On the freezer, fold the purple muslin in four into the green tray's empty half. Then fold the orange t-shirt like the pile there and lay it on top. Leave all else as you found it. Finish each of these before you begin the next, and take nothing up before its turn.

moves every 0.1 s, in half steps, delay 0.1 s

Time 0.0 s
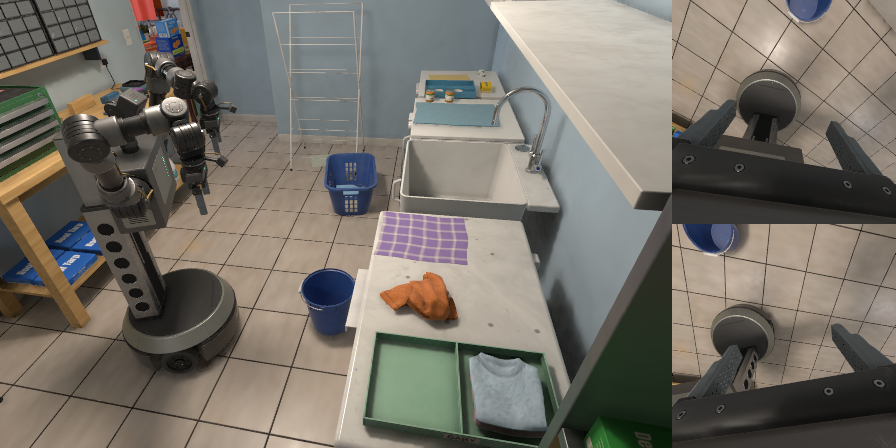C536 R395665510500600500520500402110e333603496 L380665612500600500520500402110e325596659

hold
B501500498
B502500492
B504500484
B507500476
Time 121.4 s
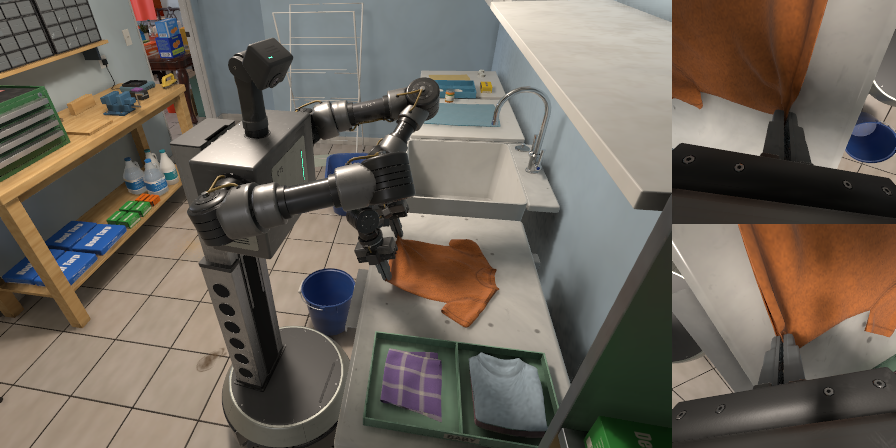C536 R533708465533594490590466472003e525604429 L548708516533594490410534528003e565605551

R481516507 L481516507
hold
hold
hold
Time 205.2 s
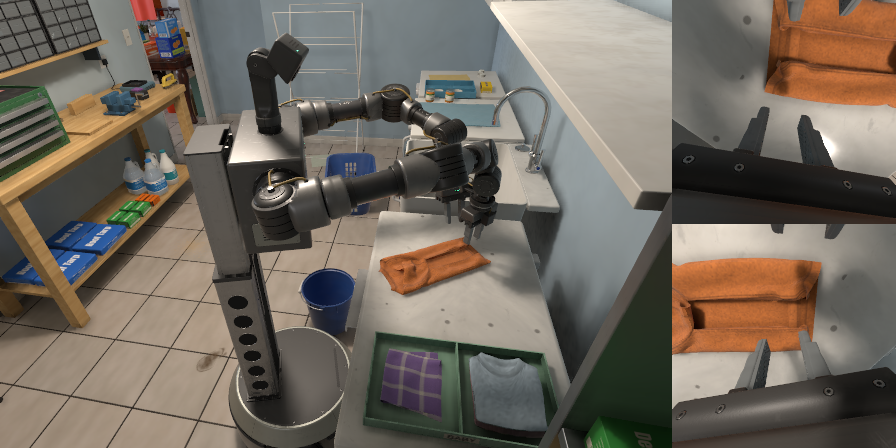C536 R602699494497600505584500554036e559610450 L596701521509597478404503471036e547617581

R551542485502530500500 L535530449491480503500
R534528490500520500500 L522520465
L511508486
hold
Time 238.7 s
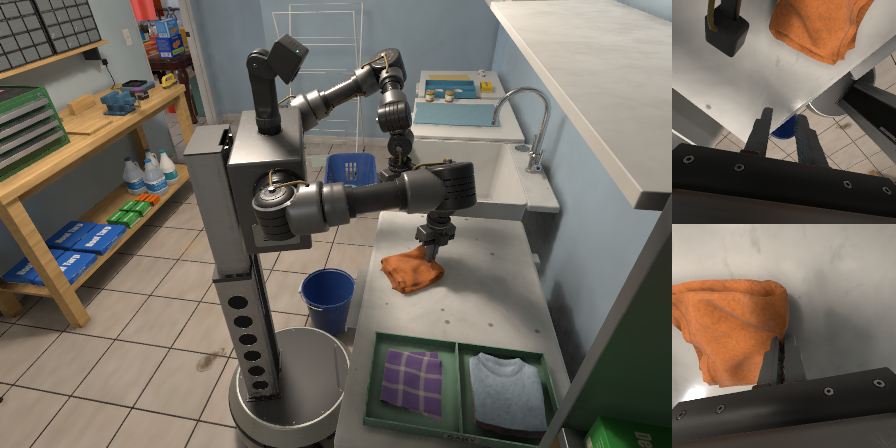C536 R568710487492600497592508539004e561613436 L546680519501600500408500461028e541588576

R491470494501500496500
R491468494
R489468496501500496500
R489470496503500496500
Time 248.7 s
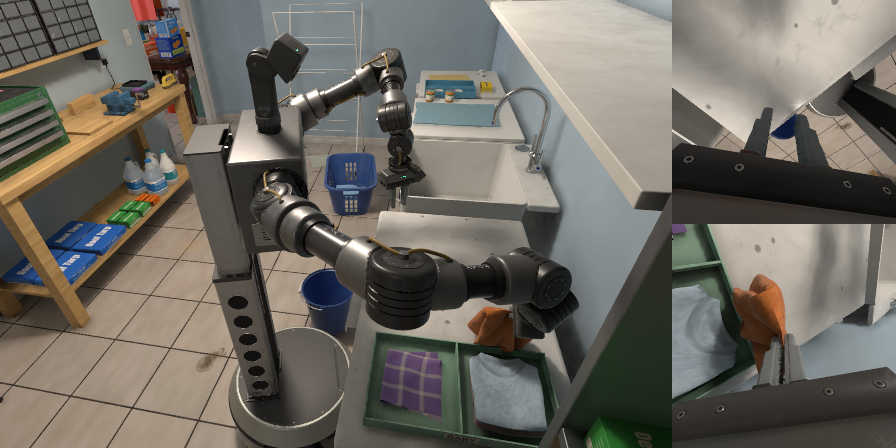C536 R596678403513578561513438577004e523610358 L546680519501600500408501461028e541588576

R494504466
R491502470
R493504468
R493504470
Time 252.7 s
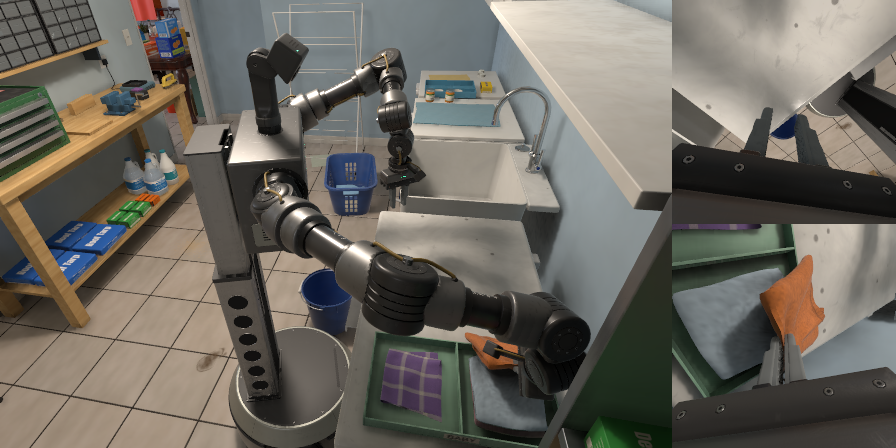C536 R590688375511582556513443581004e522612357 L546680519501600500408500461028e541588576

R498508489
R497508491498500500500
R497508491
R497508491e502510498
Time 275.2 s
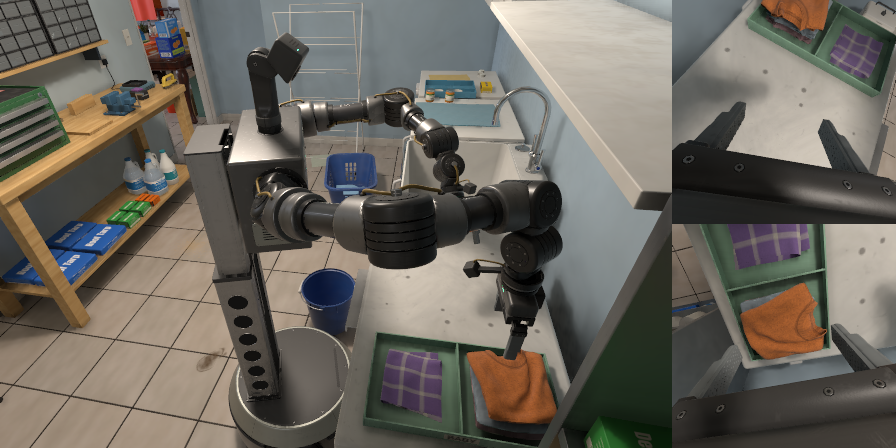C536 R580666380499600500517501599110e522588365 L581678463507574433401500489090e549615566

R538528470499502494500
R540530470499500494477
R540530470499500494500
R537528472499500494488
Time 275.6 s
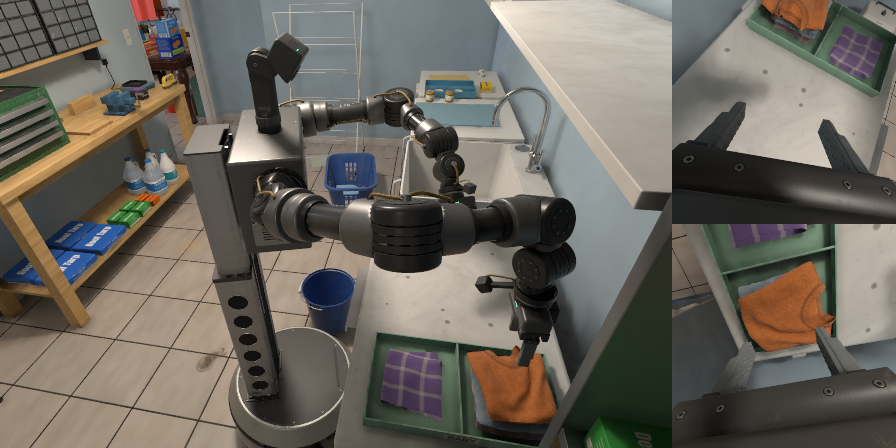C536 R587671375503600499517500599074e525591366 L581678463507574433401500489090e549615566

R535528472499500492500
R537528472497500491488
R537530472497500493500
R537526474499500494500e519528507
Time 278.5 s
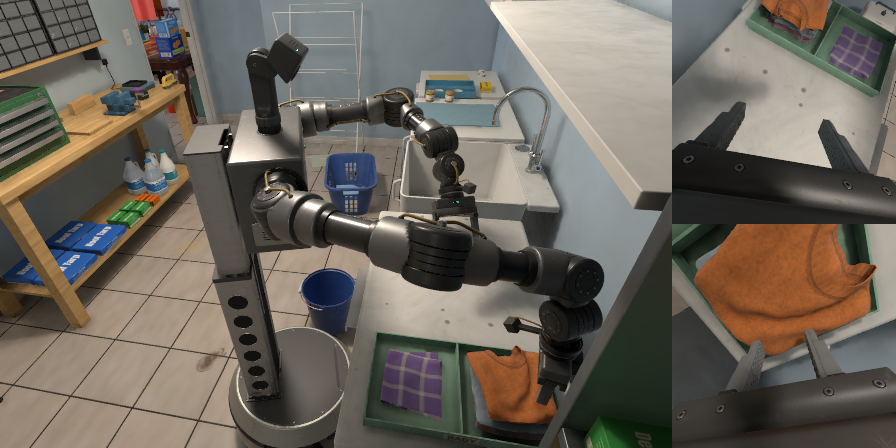C536 R601695366503600499542500591050e539609374 L581678463507574433401500489090e549615566

R498512502
R500512502
R500512500
R500512500
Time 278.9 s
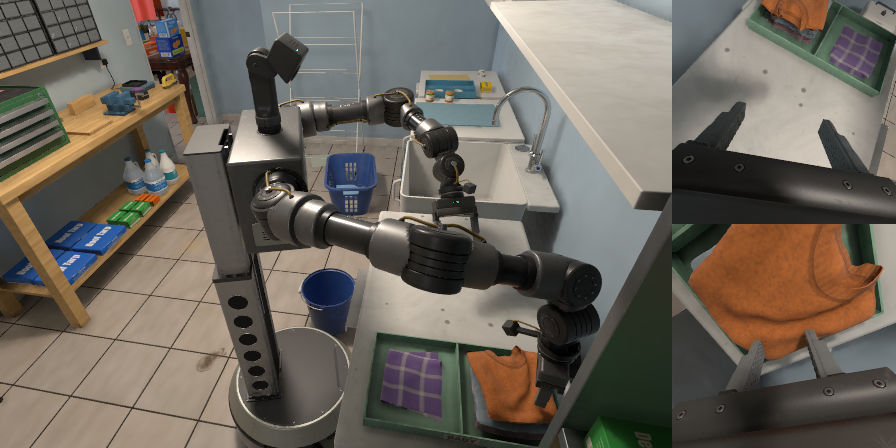C536 R601697366503600499542500591050e539610373 L581678463507574433401500489090e549615566

R500512500e499514496
R500512500
R500512500
R500510500
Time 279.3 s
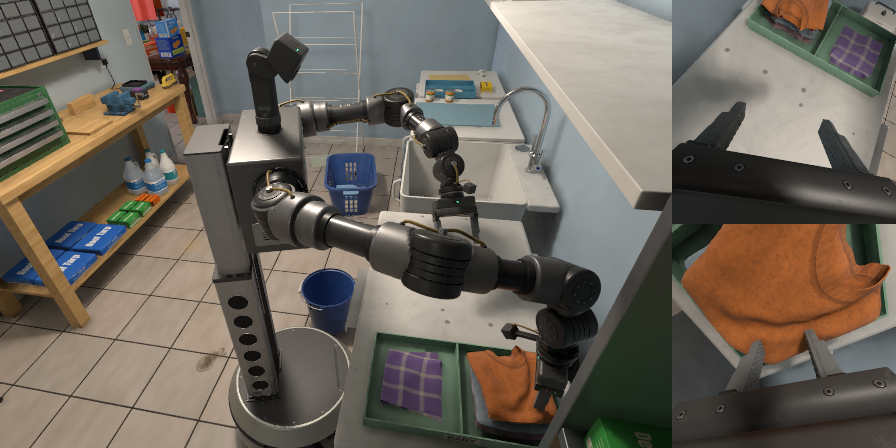C536 R601700366503600499542500591050e540612373 L581678463507574433401500489090e549615566

R500512500
R500512500
R500512500
R500512502
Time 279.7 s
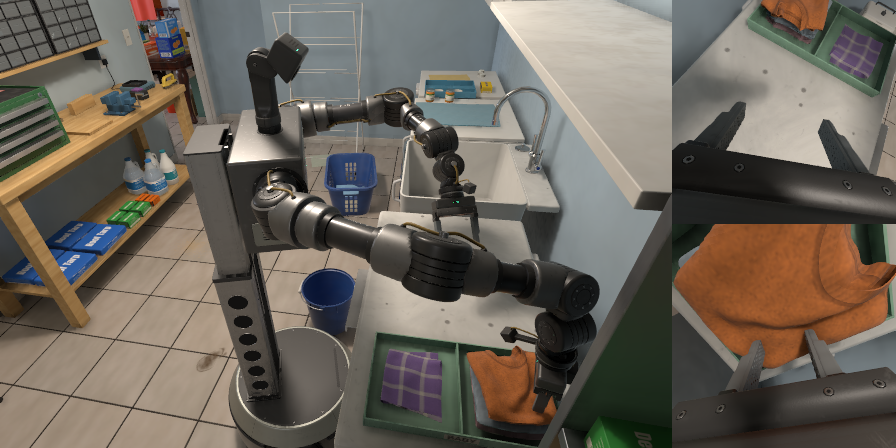C536 R601702366503600499542500591050e540614373 L581678463507574433401500489090e549615566

R500512502
R500512500
hold
R500500500
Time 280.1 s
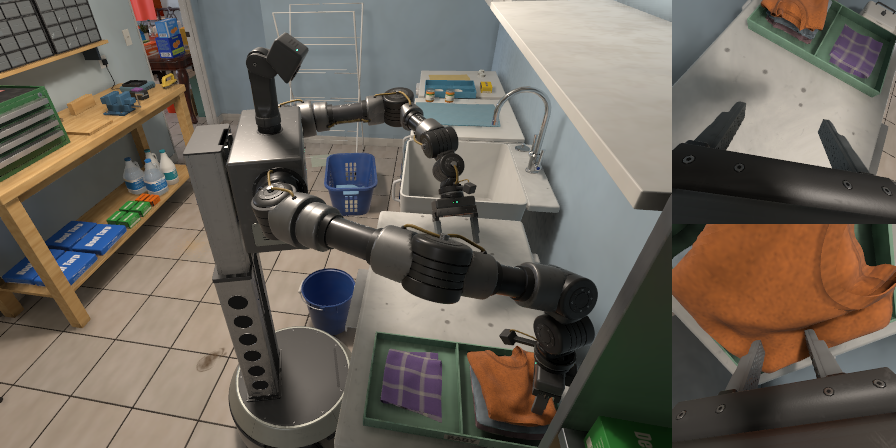C536 R601704366504600499542500591050e540615374 L581678463507574433401500489090e549615566

hold
hold
hold
hold
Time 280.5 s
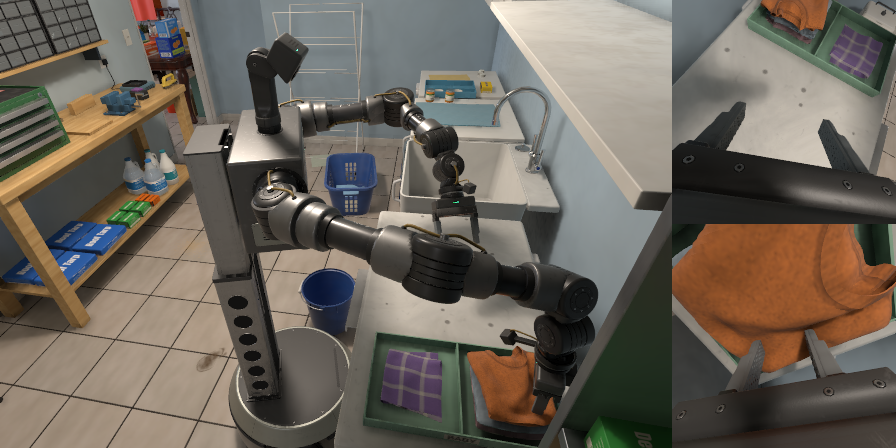C536 R601704366504600499542500591050e540615374 L581678463507574433401500489090e549615566

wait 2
R498496500502500500500
R498488500
R498480500
R500476500
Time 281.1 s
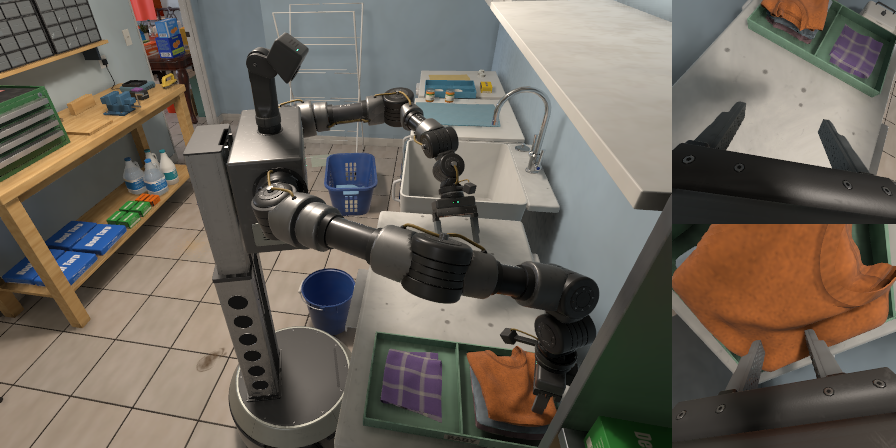C536 R601703366503600500542499591050e540614373 L581678463507574433401500489090e549615566

R500472502
R500470502
R498468500
R498468500500500500512
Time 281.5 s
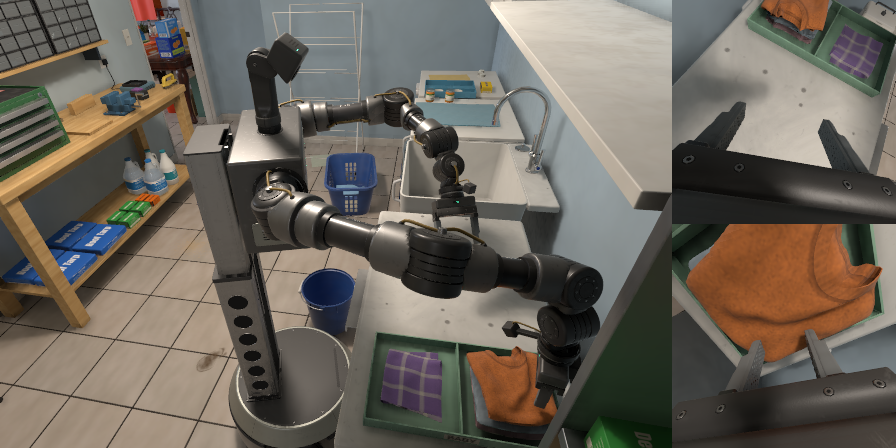C536 R601698366503600500542499591050e539612373 L581678463507574433401500489090e549615566

R498466502498496498500
R499462504499492496524
R497458506499490496500
R494454509499490496520
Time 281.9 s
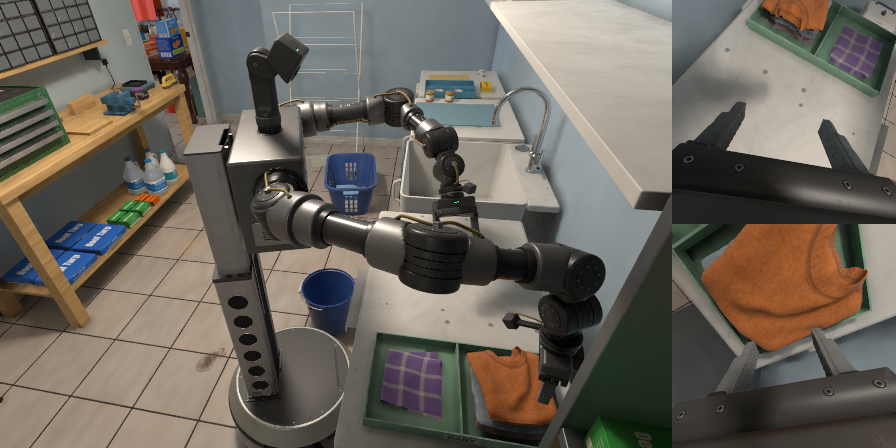C536 R601691366505600499539499592066e537608372 L581678463507574433401500489090e549615566

R490452512497490493500
R487448516497488493512
R486444520497488493500
R484442522499488496512
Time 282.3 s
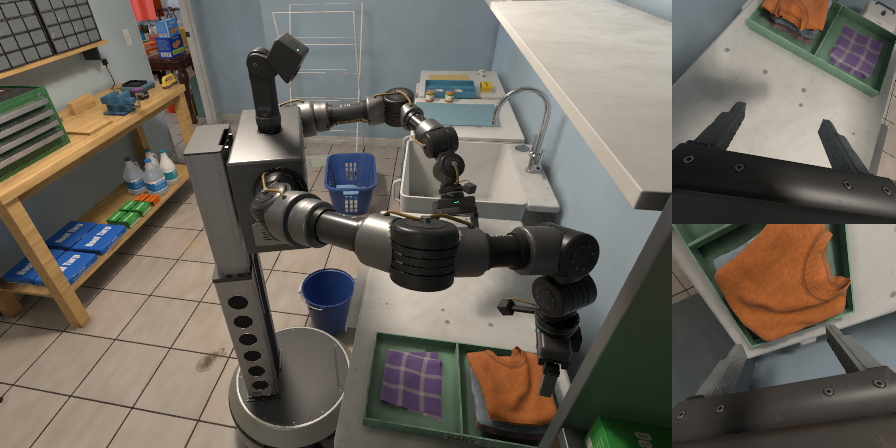C536 R599680369510600498532499595098e533602368 L581678463507574433401500489090e549615566

R484440524499488496500
R484442524499490496500
R489460516499494496500
hold
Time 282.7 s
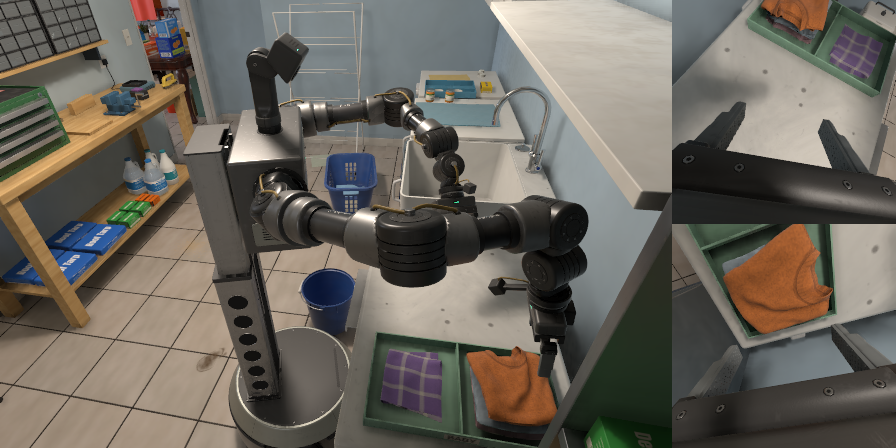C536 R596669373514599498524499597110e527596365 L581678463507574433401500489090e549615566

hold
hold
hold
hold
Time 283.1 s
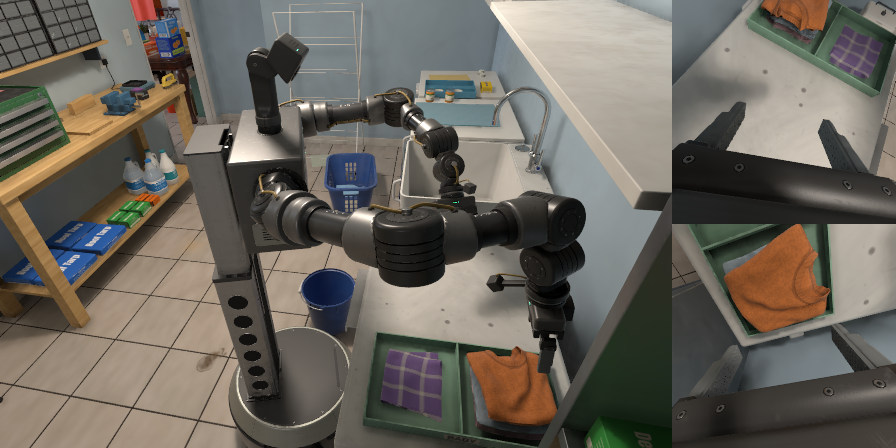C536 R595668374514599498524499597110e526596365 L581678463507574433401500489090e549615566

R471494513500502500500e479480490 L487492528510500500503
R443490526500506502500e459478477 L476486557519500497505
R423488533502508502500e451482469 L469480574525500496500
R423488535502508502500e454486472 L466480575525500496507
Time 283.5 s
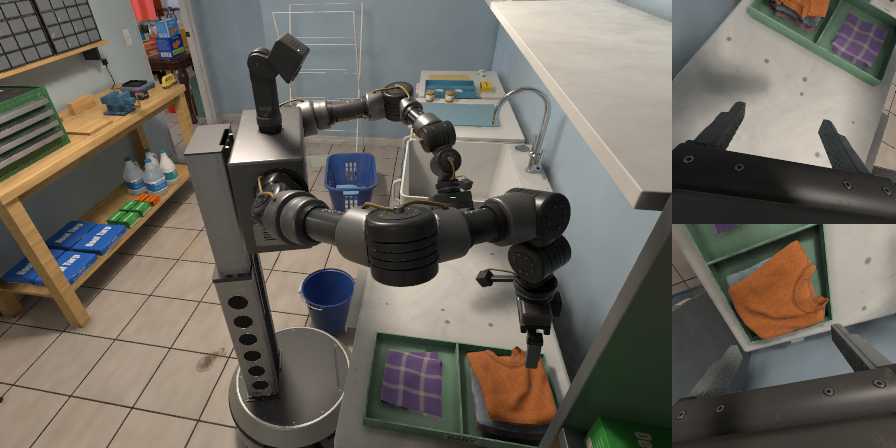C536 R591668376513599497526499597110e523593363 L579677468508578438401501489090e548611568

R425488535502508502500e458488474 L469480574527500499500
R429490534502508502500e461494477 L471484574527500499503
R427490534502508502500e461488481 L471484574527500499500
R427490534502508502500e462488483 L469482574527500499500
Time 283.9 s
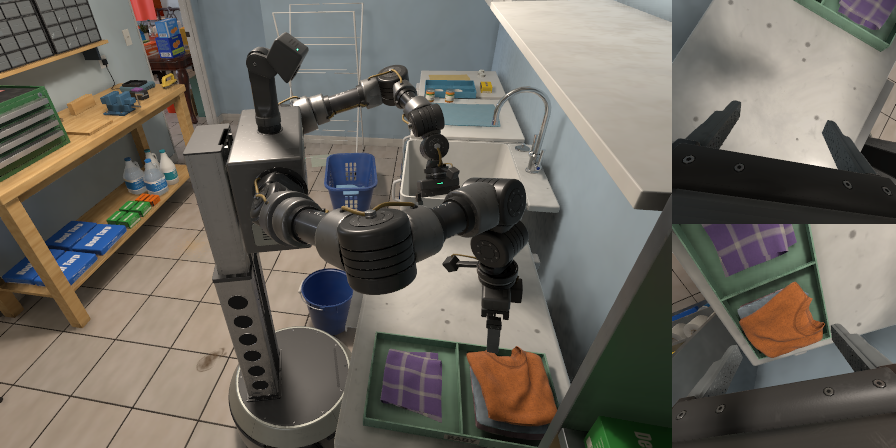C536 R574665384512599497532499595110e514591357 L572673485510588454401506489100e546600574

R425488535502506502500e466492486 L469480574527502499500
R425490535501508504500e470498485 L468480576527502499505
R425490534501508504500e472496487 L470480576527500499500
R427490534502508502500e471492489 L471480574527500499500
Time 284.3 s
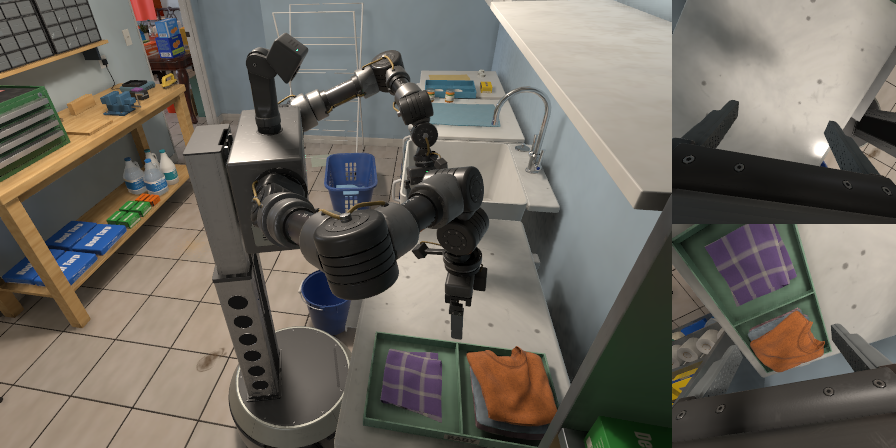C536 R559663390511599497537499593110e507589354 L566669500511595470401509491105e542590578

R427490536502508502500e471490491 L469480574527500499500
R425488535502508502500e473488493 L468480576527500497505
R425488535501508504500e477488494 L468480576527500499500
R431490533501506504500e481490495 L471480570525500498500
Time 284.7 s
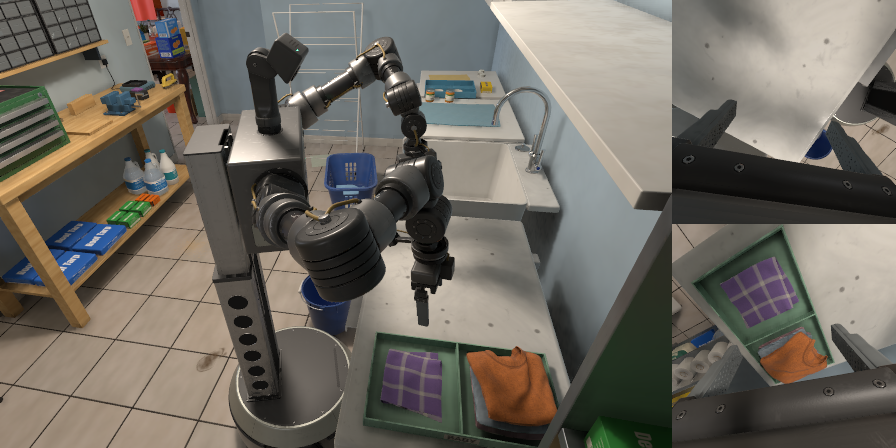C536 R545661397510599498542498591110e501588352 L560665515513598488401512493110e537581580

R456494521502504502500e488494498 L482486546516500499500
R482498509
hold
L502502498
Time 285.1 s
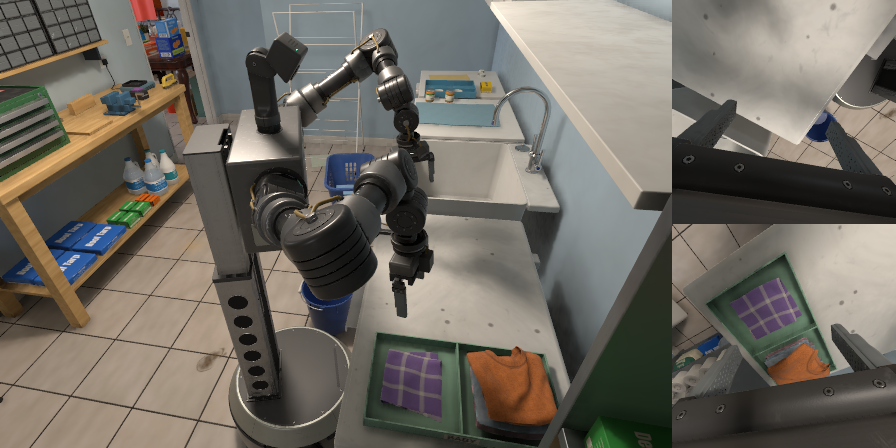C536 R537660401509600498544498590110e498586351 L557663522514599497401514494110e534575581

hold
hold
hold
R497498504 L498500502
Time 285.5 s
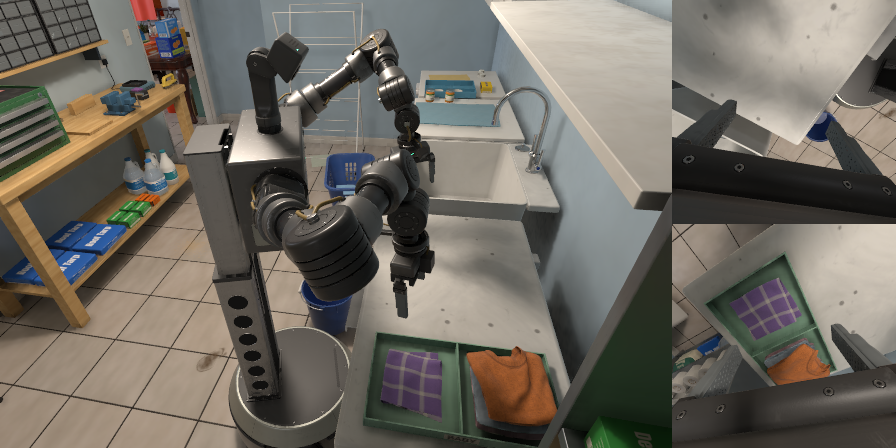C536 R537660401509600498544498590110e498586351 L557663522514599497401514494110e534575581

hold
hold
hold
hold
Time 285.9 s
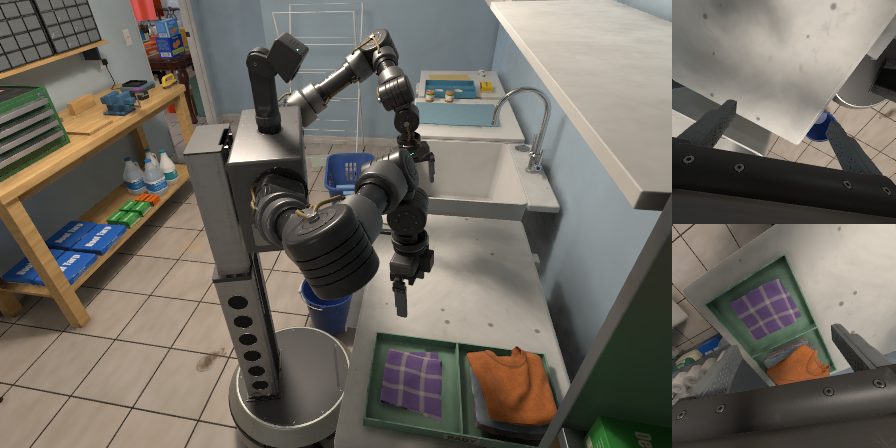C536 R537660401509600498544498590110e498586352 L557663522514599497401514494110e534575581

hold
hold
hold
hold
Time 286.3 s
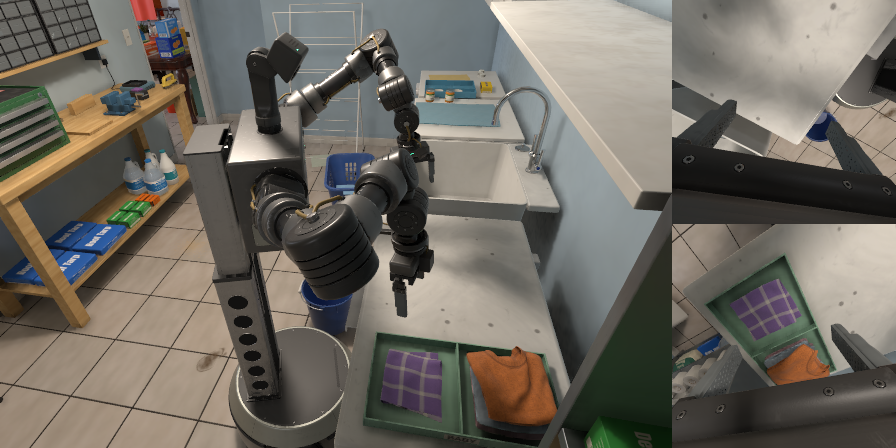C536 R537660401509600498544498590110e498586352 L557663522514599497401514494110e534575581

hold
hold
hold
hold
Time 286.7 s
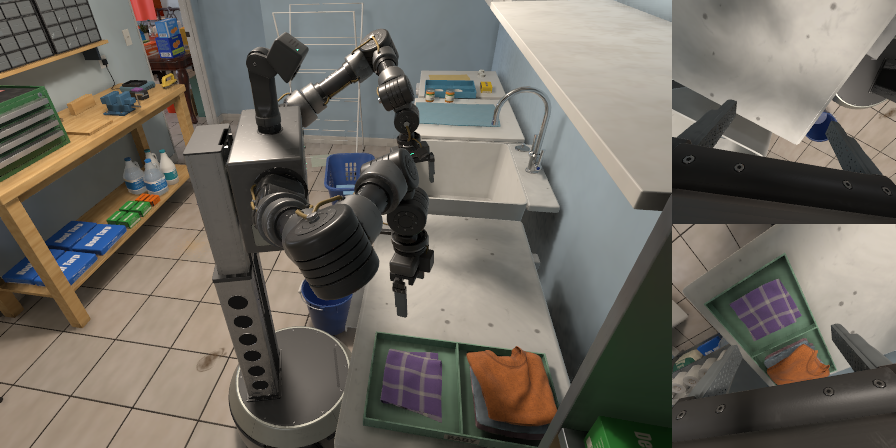C536 R537660401509600498544498590110e498586352 L557663522514599497401514494110e534575581

done
